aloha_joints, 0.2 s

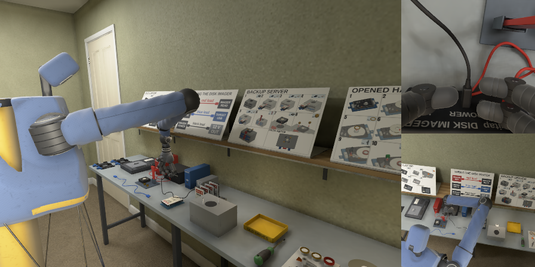R joints 102 6 -113 103 -61 4 79, 669 176 52, 4 11 -99, -31 95 9, 22, tips 0 -23 159, 15 22 160, -15 21 160. Torso joints 621. Base. Camera 142 -1267 621, 47 86 -18, 87 -48 -3
[1.787, 0.100, -1.965, 1.792, -1.063, 0.070, 1.373, 0.14, 0.000, -0.023, 0.159, 0.015, 0.022, 0.160, -0.015, 0.021, 0.160, 0.621, 0.000, 0.000, 0.000]

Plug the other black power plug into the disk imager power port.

[1.809, 0.138, -1.936, 1.847, -1.101, 0.082, 1.475, 0.20, 0.000, -0.027, 0.158, 0.015, 0.025, 0.160, -0.015, 0.026, 0.160, 0.621, 0.000, 0.000, 0.000]
